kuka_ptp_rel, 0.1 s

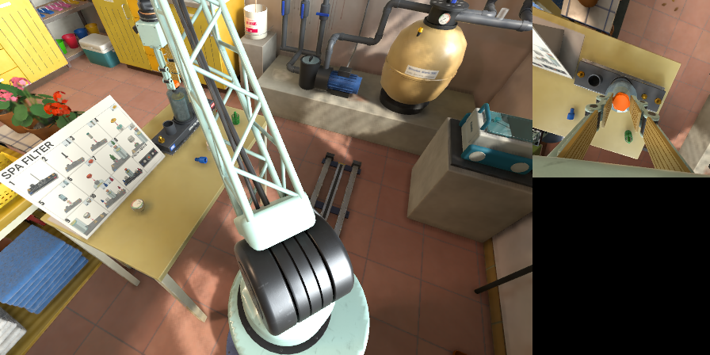R joints 40 52 71 0 57 -51, 769 -612 1039, 0 0 -100, 20 -98 0, 40. Torso joints 199. Base. Camera 10 140 1623, 25 -57 -78, -92 -40 0

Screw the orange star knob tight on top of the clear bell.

PTP_REL {A1 -0.01, A2 -0.01, A3 0.02, A4 -0.01, A5 -0.03, A6 8.41}
GRIP(30.4)
